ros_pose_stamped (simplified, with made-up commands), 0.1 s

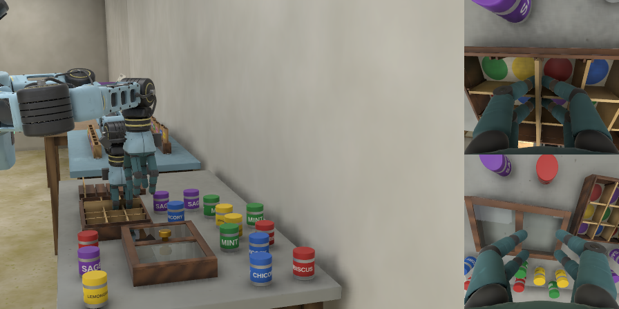R 381 -291 161, 0 0 -100, 0 100 0, 41, tips 19 -29 131, 19 29 131, -19 29 131, -19 -29 131. L 395 -19 31, 1 8 -100, -14 -99 -8, 0, tips 19 5 129, 19 -9 131, -19 -9 131, -19 5 129. Base. Camera 25 -1636 502, 39 90 -19, 91 -40 -1
right_pose: {position: {x: 0.3806, y: -0.2909, z: 0.1605}, orientation: {x: 0.000, y: 1.000, z: 0.001, w: 0.001}}
right_gripper: {position: 0.0415}
right_thumb: {thumb_x: 0.0186, thumb_y: -0.0289, thumb_z: 0.1311}
right_index: {index_x: 0.0186, index_y: 0.0288, index_z: 0.1311}
right_middle: {middle_x: -0.0186, middle_y: 0.0288, middle_z: 0.1311}
right_ring: {ring_x: -0.0186, ring_y: -0.0288, ring_z: 0.1311}
left_pose: {position: {x: 0.3951, y: -0.0185, z: 0.0312}, orientation: {x: -0.997, y: 0.070, z: -0.004, w: 0.042}}
left_gripper: {position: 0.0000}
left_thumb: {thumb_x: 0.0189, thumb_y: 0.0051, thumb_z: 0.1287}
left_index: {index_x: 0.0186, index_y: -0.0089, index_z: 0.1307}
left_middle: {middle_x: -0.0186, middle_y: -0.0089, middle_z: 0.1310}
left_ring: {ring_x: -0.0186, ring_y: 0.0050, ring_z: 0.1293}
base: {forward: 0.0000, left: 0.0000, turn_left: 0.000}

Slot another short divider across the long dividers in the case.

right_pose: {position: {x: 0.3808, y: -0.2909, z: 0.1604}, orientation: {x: 0.000, y: 1.000, z: 0.001, w: 0.001}}
right_gripper: {position: 0.0416}
right_thumb: {thumb_x: 0.0186, thumb_y: -0.0291, thumb_z: 0.1311}
right_index: {index_x: 0.0186, index_y: 0.0288, index_z: 0.1314}
right_middle: {middle_x: -0.0186, middle_y: 0.0288, middle_z: 0.1314}
right_ring: {ring_x: -0.0186, ring_y: -0.0288, ring_z: 0.1314}
left_pose: {position: {x: 0.3947, y: -0.0181, z: 0.0267}, orientation: {x: -0.997, y: 0.070, z: -0.006, w: 0.043}}
left_thumb: {thumb_x: 0.0189, thumb_y: -0.0075, thumb_z: 0.1223}
left_index: {index_x: 0.0186, index_y: 0.0153, index_z: 0.1177}
left_middle: {middle_x: -0.0186, middle_y: 0.0152, middle_z: 0.1177}
left_ring: {ring_x: -0.0186, ring_y: -0.0161, ring_z: 0.1170}
